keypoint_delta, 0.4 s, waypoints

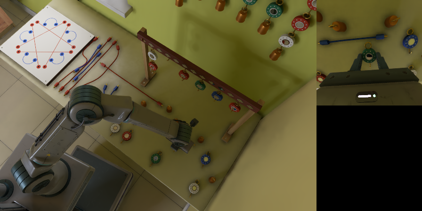R 82 1083 227, 3 100 4, 80 0 -60, 41. Base. Camera 1131, -1 93 36, 100 1 0

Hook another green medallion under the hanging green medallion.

R471413492562473575555473581 B500500500
